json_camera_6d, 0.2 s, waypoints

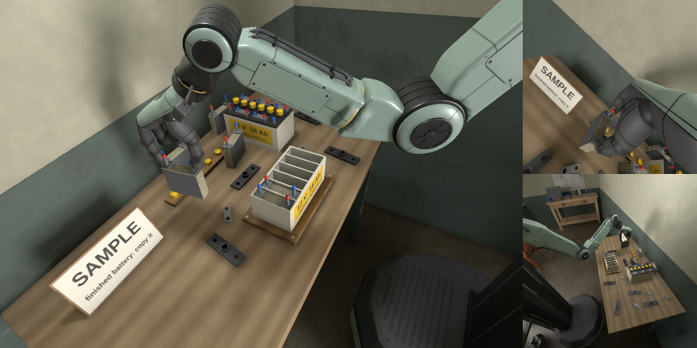R -170 -31 577, 8 71 70, -94 -18 29, 45, tips 19 13 149, 20 99 150, 8 54 76, -14 51 67. Base. Camera 539, -9 -71 -70
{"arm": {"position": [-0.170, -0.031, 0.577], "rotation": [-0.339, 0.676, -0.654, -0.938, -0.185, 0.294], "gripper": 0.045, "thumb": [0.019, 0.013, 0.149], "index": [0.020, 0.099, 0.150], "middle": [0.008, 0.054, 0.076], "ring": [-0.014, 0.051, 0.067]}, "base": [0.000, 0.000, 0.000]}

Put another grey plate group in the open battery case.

{"arm": {"position": [-0.123, -0.070, 0.563], "rotation": [-0.379, 0.671, -0.637, -0.921, -0.209, 0.328], "gripper": 0.030, "thumb": [0.021, 0.037, 0.146], "index": [0.022, 0.076, 0.147], "middle": [0.008, 0.054, 0.076], "ring": [-0.014, 0.051, 0.067]}, "base": [0.000, 0.000, 0.000]}
